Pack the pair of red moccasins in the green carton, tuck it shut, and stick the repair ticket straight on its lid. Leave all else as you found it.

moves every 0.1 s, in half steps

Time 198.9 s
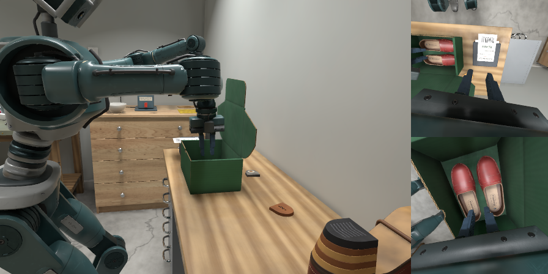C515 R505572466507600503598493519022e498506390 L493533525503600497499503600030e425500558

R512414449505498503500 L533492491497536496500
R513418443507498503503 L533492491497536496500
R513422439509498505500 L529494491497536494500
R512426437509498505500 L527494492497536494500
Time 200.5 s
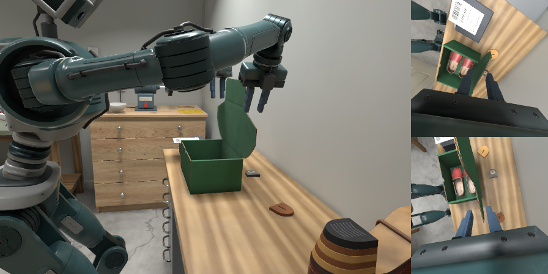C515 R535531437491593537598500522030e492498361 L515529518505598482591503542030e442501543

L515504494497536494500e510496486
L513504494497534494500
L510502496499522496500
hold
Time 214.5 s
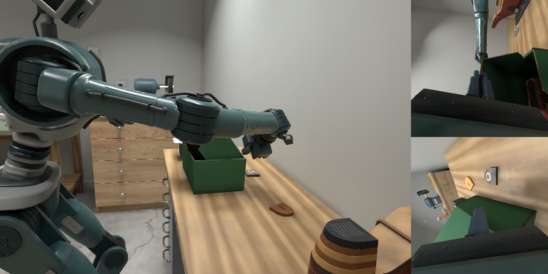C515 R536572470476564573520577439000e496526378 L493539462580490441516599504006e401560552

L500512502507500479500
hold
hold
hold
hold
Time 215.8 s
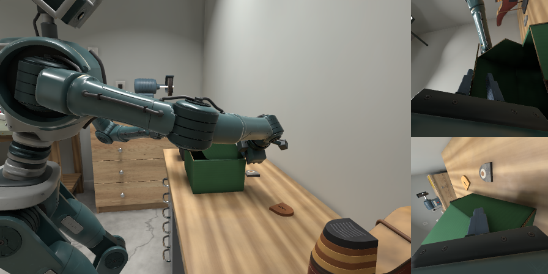C515 R533576469478564573518577438000e495527373 L498546463574474438539592509035e394575538

L502512498489500536500
L500512498492500538512
L498514498492500538500
L498514498492500538500
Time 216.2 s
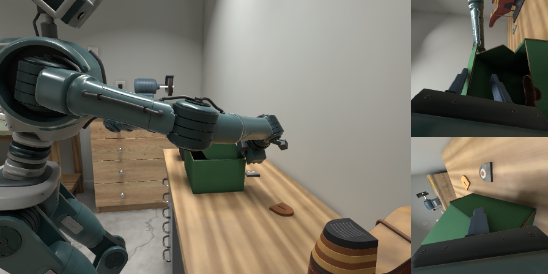C515 R533576469478564573518577438000e495527373 L497548463579491440513599502052e399564549

L498510498490500540500
L495506497492500540500e529450532
L493504497492502540500
L493502495492502540500
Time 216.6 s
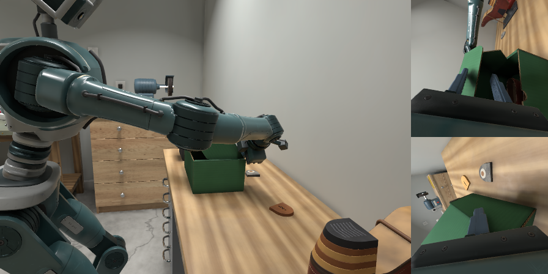C515 R533576469478564573518577438000e495527373 L496548463579508440488599497052e405553555

L493500497492500540500
L493498495490500540500
L495498497490500540500e526462510
L495498497492502540497
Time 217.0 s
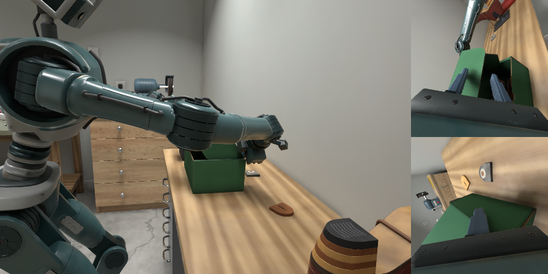C515 R532576469478564573518577438000e495527373 L494548463574528438457590490051e411543559

L497496496492502538500
L499496496492502538500
L499496496492500540500
L500494498492500540495
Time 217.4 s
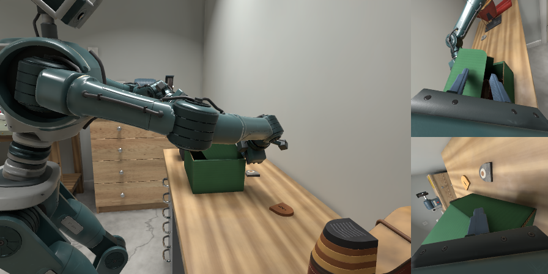C515 R532576469478564573518577438000e495527373 L494546462563544436434573485045e417534560

L498494498492500540500
L498494498491500536500
L498496498493500521500
L500500500497502509500
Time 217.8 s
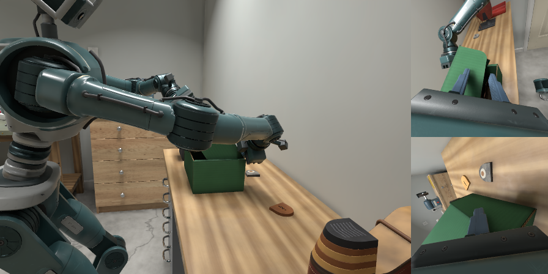C515 R532576469478564573518577438000e495527373 L493544462553552433420558482044e420529560

hold
hold
hold
L504506499500502500500
L508508501500506500500
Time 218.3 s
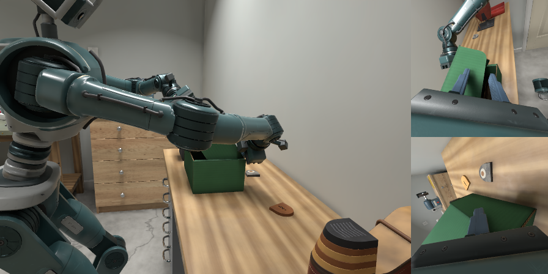C515 R532576469478564573518577438000e495527373 L493544462552552433420557482044e420529560

L512504502
L516496501500502500484
L518492501
L517492503
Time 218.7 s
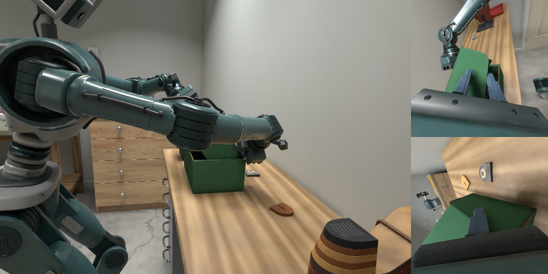C515 R532576469478564573518577438000e495527373 L496544463551552431420557484031e422528559

L512496502
L506500501
hold
L502502502502500500482
hold
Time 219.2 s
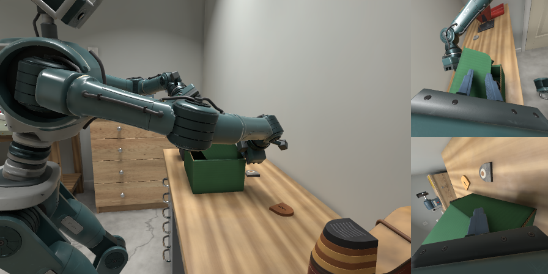C515 R532576469478564573518577438000e495527373 L497543463551552431420558485028e422528559

L502502500
hold
L500500500
L496492499
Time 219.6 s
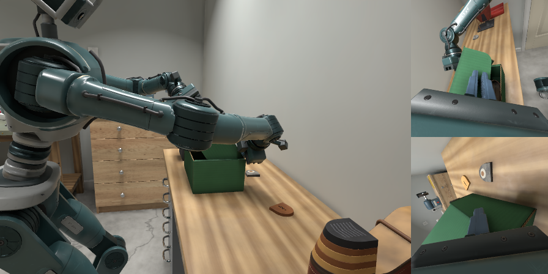C515 R532576469478564573518577438000e495527373 L497543463550553432420558485009e422528559

L494486499
L502486500
L512488500500500500517
L516490501
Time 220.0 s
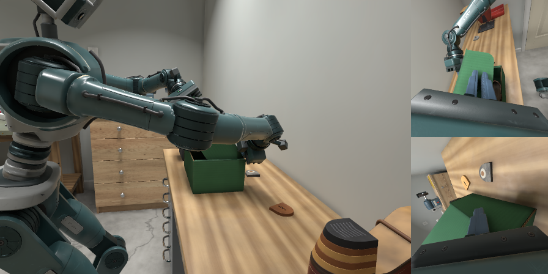C515 R532576469478564573518577438000e495527373 L498540463551553432420558485014e423526559

L515490504500500500529
L515490504
L516490501500500500527
L517490503
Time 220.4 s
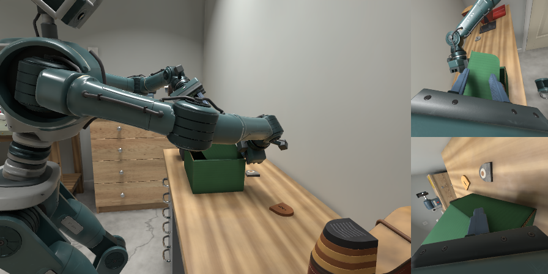C515 R532576469478564573518577438000e495527373 L501537463550553431419557485050e425526558

L515490504500500500526
hold
L504500499
hold
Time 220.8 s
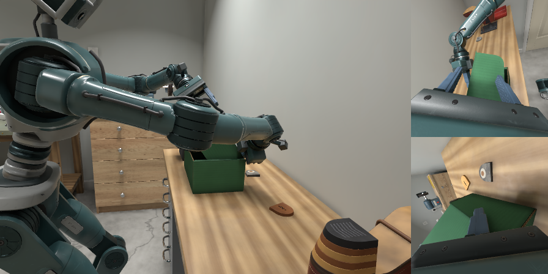C515 R532576469478564573518577438000e495527373 L503536464550553431419557485076e426525557

L502504502
L510516502
L517528503500498500490
L508530501501498496500
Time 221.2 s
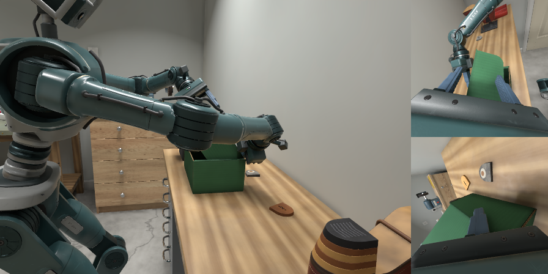C515 R532576469478564573518577438000e495527373 L504539464550553431419557485071e426527557

L496524501503500491485
L490520500502500490500
L488520498502500490496
L485528496504500485500
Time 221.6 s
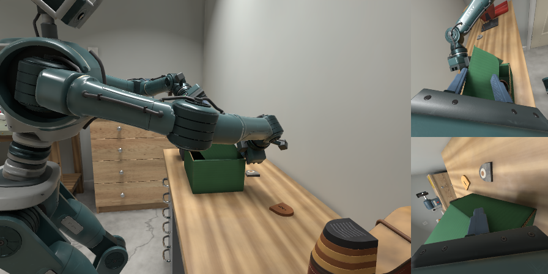C515 R532576469478564573518577438000e495527373 L503543464554550432423562486054e424529558

L488534498503500481497e479522505
L490538498504500485500e481520505
L492542499503498491495e484520502
L494542499
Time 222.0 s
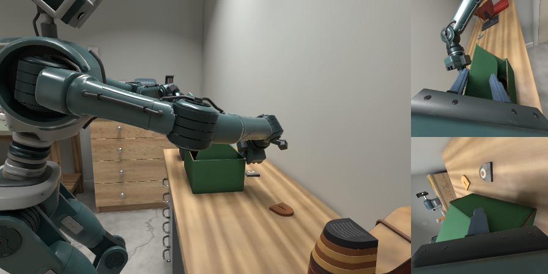C515 R532576469478564573518577438000e495527373 L500550463558546433430570487048e419534559

L494538499500500500495
L492534499
L490530500
L488524498
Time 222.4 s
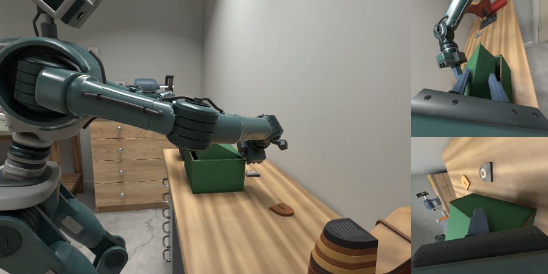C515 R532576469478564574518577438000e495527373 L497557463559545433431571487044e417538559

L481520497
L475518496
L471518494500498500511
L475524496
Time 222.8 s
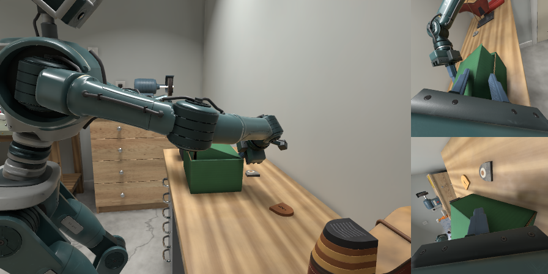C515 R532576469478564573518577438000e495527373 L493561462559545433431571487043e413541559

L481530497500500500524
L487536496
L490538498500500502526
L494538499
